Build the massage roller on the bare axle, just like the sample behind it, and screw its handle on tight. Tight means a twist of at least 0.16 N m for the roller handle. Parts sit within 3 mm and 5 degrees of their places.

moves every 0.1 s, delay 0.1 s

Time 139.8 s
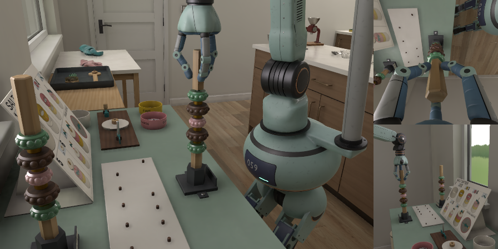C521 R508540432500600500594500466024t500481647i518510647m483511647e569465493

R500500500500555500500t500522487i471485480m529482479
R500499501500554499500i472485481
R500499501500554499500
R500499500500554500500
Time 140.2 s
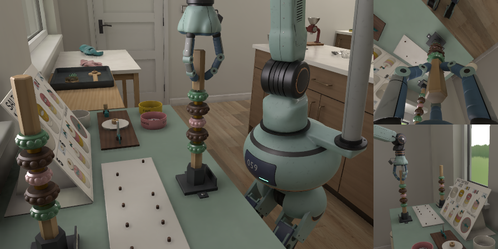C521 R508541432500600500539500408020t500482645i516509646m485509646e569465493

R500499500500555500500t500520489m527482480
R500499500500554499500
R500499500500555499500
R500499500500555500500
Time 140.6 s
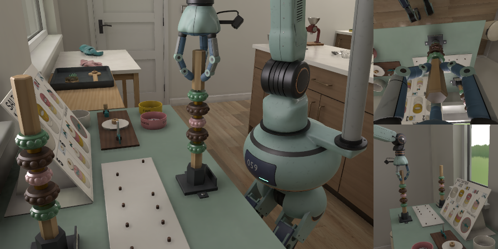C521 R508541432500600500461500408020t500482645i516509646m485509646e569465493

R500499500500554500500
R500499500500553500500
R500499500500554500500
R500499500499554500500
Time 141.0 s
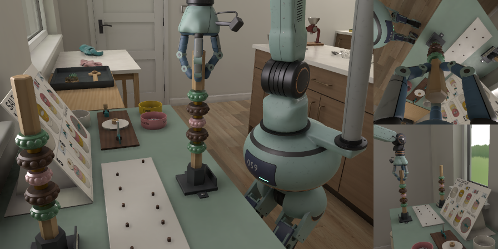C521 R508541432500600500406500466020t500482645i516509646m485509646e569465493

R500499500499554499500i472487481
R500499501500555499500
R499498500500554500500
R500498500500554500500
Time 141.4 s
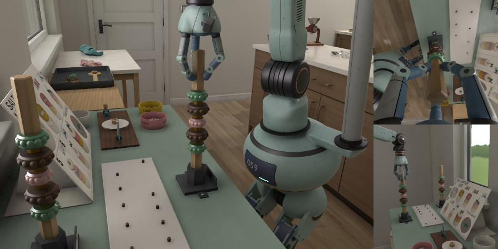C521 R508541432500600500411500545020t500482645i516510646m485509646e569465493

R500499500500554500500
R500499500500554500500
R500498500500554500500
R500498500500553500500
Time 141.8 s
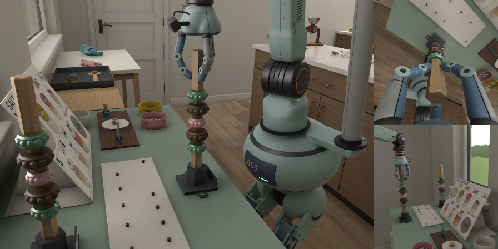C521 R508541432500600500472500596020t500482645i516510646m485509646e569465493

R500498500500555500500
R500498500500551500500t500516492i479489487m522487486
R500498501500531500500t500505498i492496497m508495497
Rt500499500i501500500m499500500
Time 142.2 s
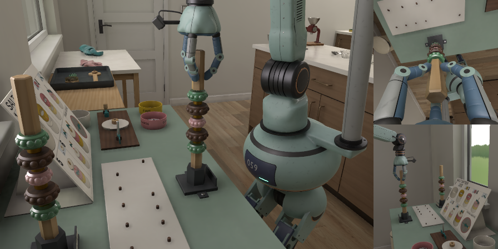C521 R508541432500600500547500588020t500482645i516510646m485509646e569465493

Rt500497500i503502500m497501500
R500499500500498501500t500496499i504503499m496502499
R500500500500492500500t500493500i506504500m493504500
R500501500500483500500i505502501
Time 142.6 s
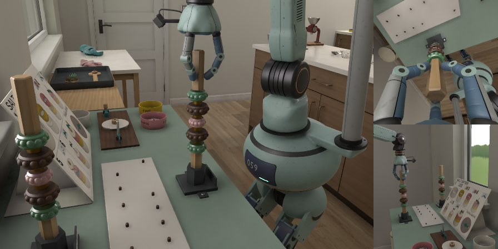C521 R508540432500600500555500584027t500479646i519511646m481510647e569465493

R500500500500467500500i503501501m497503500
R500500500500454500500m499501500
R500500500500448500500
R500500500500447501500
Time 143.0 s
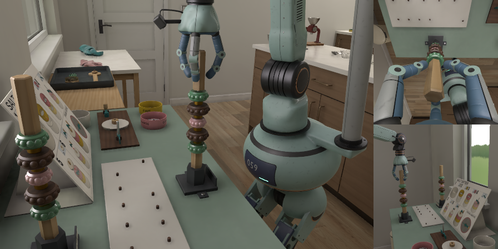C521 R508540432500600500513500599038t500473646i523513647m477514647e569465493

R500500500500447501500
R500500500500447500500
R500500500500447500500
R500500500500448500500
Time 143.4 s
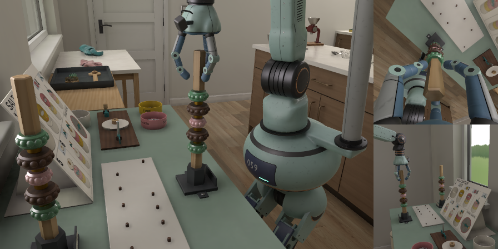C521 R508540432500600500438500578038t500473646i523513647m477513647e569465493

R500500500500446500500
R500500500500447500500
R500500500500448500500
R500500500500448500500
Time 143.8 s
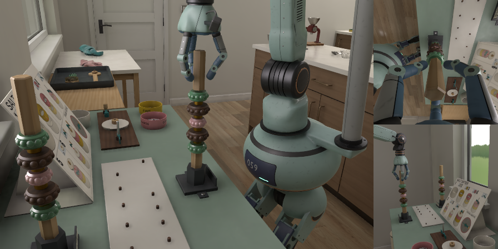C521 R508540432500600500401500511038t500473646i523513647m477513647e569465493

R500500500500446500500
R500500500500447501500
R500500500500447501500
R500500500500447500500
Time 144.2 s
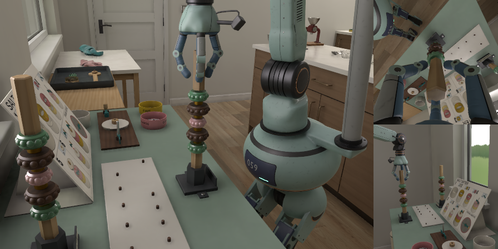C521 R508540432500600500422500437038t500473646i523513647m477513647e569465493

R500500500500447500500
R500500500500448500500
R500500500500446500500
R500500500500446501500
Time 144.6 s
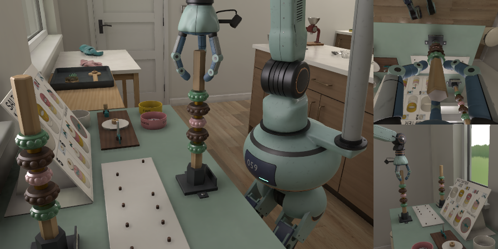C521 R508540432500600500489500401038t500473646i523513647m476513647e569465493

R500500500500447501500
R500500500500447501500
R500500500500447500500
R500500500500448500500
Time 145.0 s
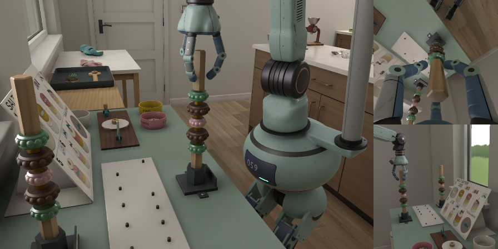C521 R508540432500600500564500423038t500473646i523513647m476513647e569465493

R500500500500447501500
R500500500500451501500
R500500500500468500500
hold
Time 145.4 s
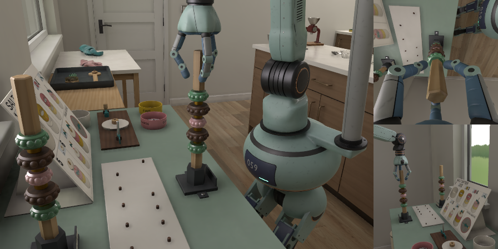C521 R508540432500600500599500489038t500473646i523513647m476513647e569465493

hold
hold
Rt500504501i495497500m504498500
hold
Rt500504500i495497500m504498500
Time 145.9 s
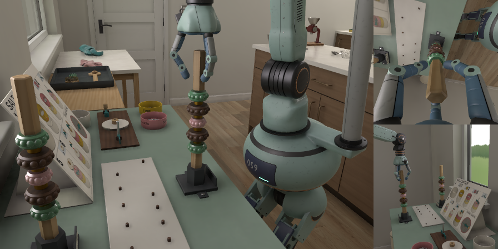C521 R508540432500600500600500499036t500474646i522513647m477513647e569465493

R500500500500501500500t500506500i495497500m504497500
Rt500506500i495497500m504497500
R500500500500505500500t500505500i495497500m505497500
R500500500500523500500t500503500i499500500m500501500
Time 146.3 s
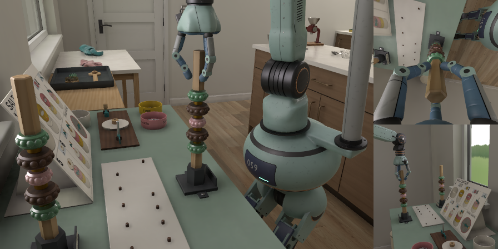C521 R508540432500600500600500499024t500480647i517509647m481510647e569465493

R500500500500543500500t500509496i488494494m512493494
R500500500500552500500t500517491i477488485m522487486
R500500500500554500500t500523486i469483478m529482479
R500500500500554499500t500522487
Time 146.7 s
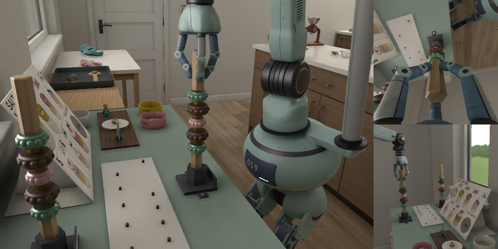C521 R508540432500600500585500448021t500483647i516508647m483511647e569465493

R500499500500554499500i471484479
R500499500500554500500
R500499500500555500500
R500499500500555499500
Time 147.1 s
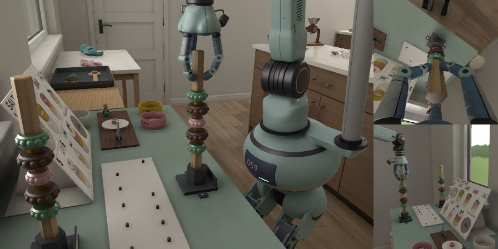C521 R508541432500600500521500402020t500484646i515508646m483510646e569465493

R500499500500555499500
R500499500500556500500
R500499500500554500500
R500499500500553500500i470485479m528482480
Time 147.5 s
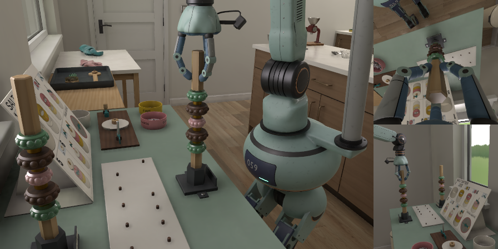C521 R508541432500600500442500419020t500484646i515508647m483510646e569465493

R499499500500555500500
R500499500500555500500
R500499501499555500500
R500499501499555500500
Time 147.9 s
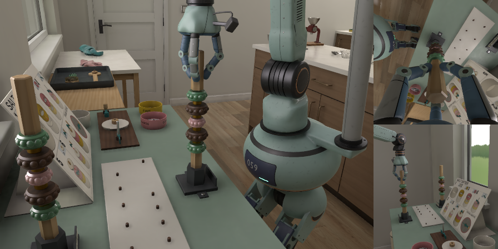C521 R508541432500600500401500485020t500484646i515509647m483510646e569465493

R500499500500555499500
R500499500500553499500
R500499500500555500500
R500499500500555500500
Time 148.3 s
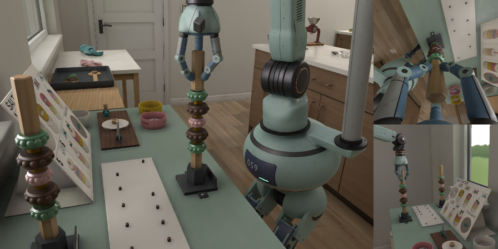C521 R508541432500600500421500562020t500484646i515509647m483510646e569465493

R500499500500555500500
R500499500500555500500
R500498500500553500500
R500498500500555500500
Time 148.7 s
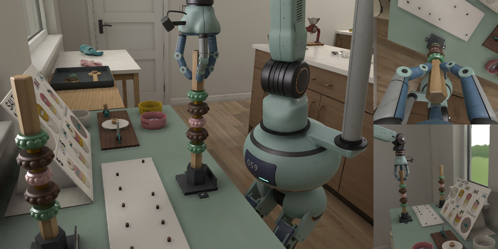C521 R508541432500600500491500600020t500484646i515509647m483510646e569465493

R500499500500551500500t500516492i477488486m522486487
R501498501500531500500t500506497i491496496m508495496
Rt500499500i501500500m499500500
R500499500t500497500i503502500m498502500
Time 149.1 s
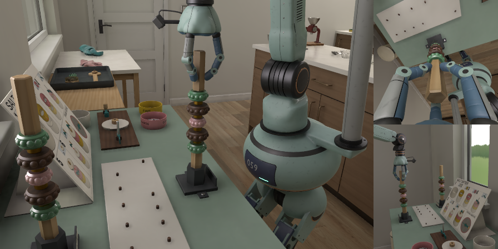C521 R508541432500600500556500583020t500483646i515509647m483510646e569465493

R500499500500498500500t500496500i504503500m496502500
R500500500500491500500t500492499i508505499m493504499
R500500500500482500500t500493500i506504500m495503500
R500500500500468500500i504502500m498501500
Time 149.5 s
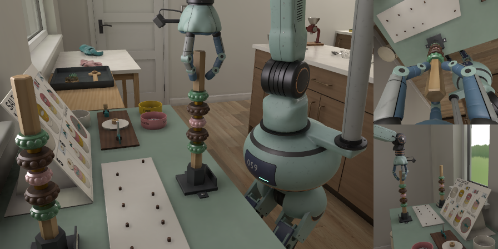C521 R508540432500600500552500585031t500478646i520512647m478513646e569465493

R500500500500454500500
R500500500500448500500
R500500500500448500500
R500500500500447500500
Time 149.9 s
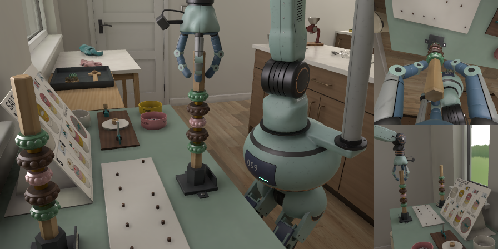C521 R508540432500600500494500600038t500473646i523514647m476514646e569465493

R500500500500447501500
R500500500500446501500
R500500500500446500500
R500500500500448500500
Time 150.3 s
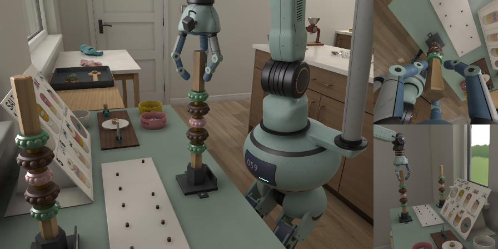C521 R508540432499600500424499565038t500473646i523514647m476514646e569465493

R500500500500447500500
R500500500500447500500
R500500500500447500500
R500500500500447500500
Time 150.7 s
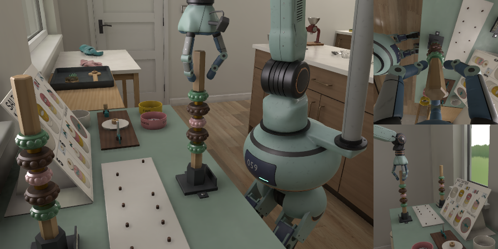C521 R508540432500600500400500493038t500473646i523514647m476514646e569465493

R500500500500447500500
R500500500500447500500
R500500500500446501500
R500500500500447501500
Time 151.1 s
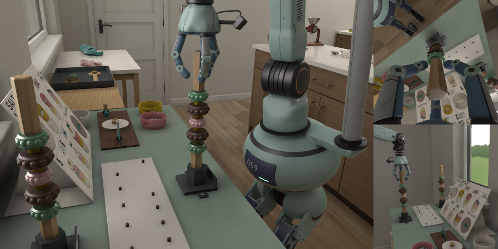C521 R508540432500600500435500424038t500473646i523514647m476514646e569465493

R500500500500447500500
R500500500500446500500
R500500500500447500500
R500500500500448501500
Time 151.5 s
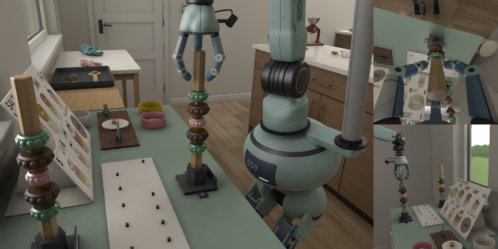C521 R508540432500600500510500400038t500473646i523514647m476514646e569465493

R500500500500448501500
R500500500500447501500
R500500500500447500500
R500500500500447500500
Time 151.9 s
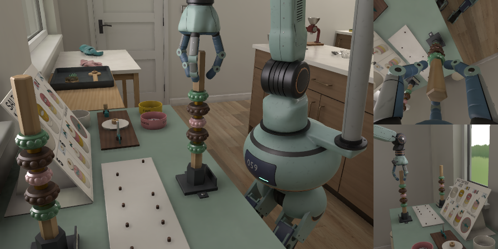C521 R508540432500600500578500437038t500473646i523514647m476514646e569465493

R500500500500450501500
R500500500500469501500
hold
hold
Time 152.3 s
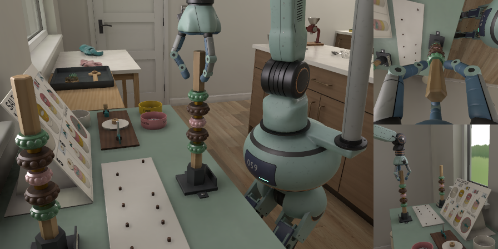C521 R508540432500600500600500497038t500473646i523514647m476514646e569465493

R500500500500500500500
hold
Rt500504500i496497500m504498500
hold
Rt500504500i495497500m504498500
